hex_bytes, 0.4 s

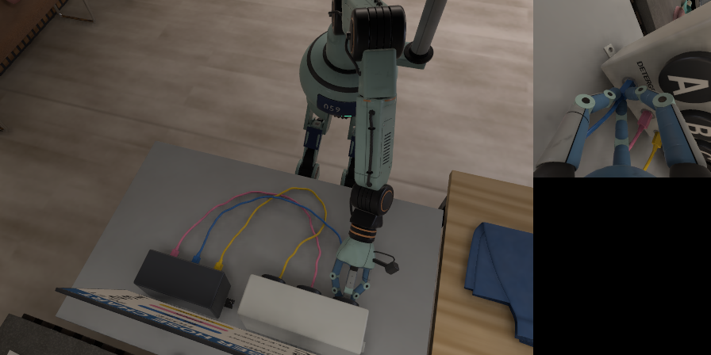R 120 956 237, -26 60 -76, -91 -40 -1, 9, tips 0 -11 148, 12 7 145, -11 5 148. Base. Camera 1864, -6 85 52, 100 7 0

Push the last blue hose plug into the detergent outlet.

7CC7DC7B7800800800FFF8007A083283084D8217938308528048007FF
